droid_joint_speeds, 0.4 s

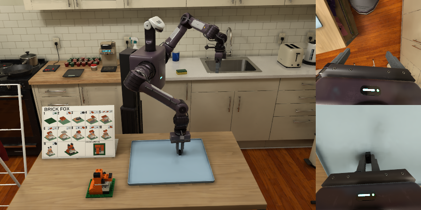R joints -32 109 3 110 -56 5 3, 370 -437 24, -1 0 -100, -91 -42 0, 15. L joints 148 15 -131 88 -74 55 150, 498 118 355, 0 0 -100, 0 100 0, 110. Torso joints 754. Base. Camera 674 -1755 993, -28 85 -44, 95 30 -2

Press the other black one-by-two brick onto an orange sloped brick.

[0.21, -0.02, -0.09, 0.06, -0.11, 0.01, 0.03, 1.00, 0.00, 0.00, 0.00, 0.00, 0.00, 0.00, 0.00, 0.00, 0.000, 0.000, 0.000, 0.000]
